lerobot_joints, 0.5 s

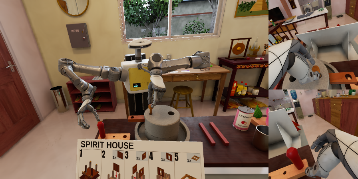R joints 69 111 -74 129 -131 40 -51, 544 -398 109, 52 48 -71, 68 -74 0, 56, tips 13 15 134, 25 87 136, 7 87 135, -11 87 131. L joints 101 41 -73 112 64 -79 109, 642 -72 233, 8 -31 -95, -99 -11 -5, 13, tips 15 -31 134, 17 -72 135, 7 -49 68, -11 -47 60. Torso joints 638. Base. Camera 1190 -240 570, -90 14 -41, 19 98 -7
{"right_j1.pos": 69.0, "right_j2.pos": 110.6, "right_j3.pos": -74.1, "right_j4.pos": 129.3, "right_j5.pos": -131.1, "right_j6.pos": 39.5, "right_j7.pos": -51.4, "right_grip.pos": 54, "right_thumb_x.pos": 12.7, "right_thumb_y.pos": 15.0, "right_thumb_z.pos": 134.0, "right_index_x.pos": 24.6, "right_index_y.pos": 86.9, "right_index_z.pos": 135.6, "right_middle_x.pos": 6.5, "right_middle_y.pos": 87.1, "right_middle_z.pos": 135.4, "right_ring_x.pos": -11.5, "right_ring_y.pos": 87.1, "right_ring_z.pos": 130.9, "left_j1.pos": 100.9, "left_j2.pos": 41.2, "left_j3.pos": -73.3, "left_j4.pos": 112.1, "left_j5.pos": 64.4, "left_j6.pos": -79.3, "left_j7.pos": 108.8, "left_grip.pos": 13, "left_thumb_x.pos": 15.4, "left_thumb_y.pos": -31.2, "left_thumb_z.pos": 133.8, "left_index_x.pos": 16.7, "left_index_y.pos": -72.1, "left_index_z.pos": 134.8, "left_middle_x.pos": 7.1, "left_middle_y.pos": -49.0, "left_middle_z.pos": 67.6, "left_ring_x.pos": -11.0, "left_ring_y.pos": -46.7, "left_ring_z.pos": 60.5, "t1.pos": 637.9, "forward.pos": 0.0, "left.pos": 0.0, "turn_left.pos": 0.0}

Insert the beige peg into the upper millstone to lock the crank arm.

{"right_j1.pos": 69.0, "right_j2.pos": 110.6, "right_j3.pos": -74.1, "right_j4.pos": 129.3, "right_j5.pos": -131.1, "right_j6.pos": 39.5, "right_j7.pos": -51.4, "right_grip.pos": 54, "right_thumb_x.pos": 12.9, "right_thumb_y.pos": 15.2, "right_thumb_z.pos": 134.0, "right_index_x.pos": 24.5, "right_index_y.pos": 86.2, "right_index_z.pos": 135.7, "right_middle_x.pos": 6.5, "right_middle_y.pos": 87.5, "right_middle_z.pos": 135.4, "right_ring_x.pos": -11.4, "right_ring_y.pos": 86.4, "right_ring_z.pos": 131.0, "left_j1.pos": 101.6, "left_j2.pos": 41.2, "left_j3.pos": -72.6, "left_j4.pos": 111.2, "left_j5.pos": 65.5, "left_j6.pos": -79.7, "left_j7.pos": 107.9, "left_grip.pos": 4, "left_thumb_x.pos": 16.4, "left_thumb_y.pos": -37.8, "left_thumb_z.pos": 134.6, "left_index_x.pos": 16.8, "left_index_y.pos": -67.9, "left_index_z.pos": 135.3, "left_middle_x.pos": 7.1, "left_middle_y.pos": -47.0, "left_middle_z.pos": 80.6, "left_ring_x.pos": -11.0, "left_ring_y.pos": -43.7, "left_ring_z.pos": 71.5, "t1.pos": 637.9, "forward.pos": 0.0, "left.pos": 0.0, "turn_left.pos": 0.0}
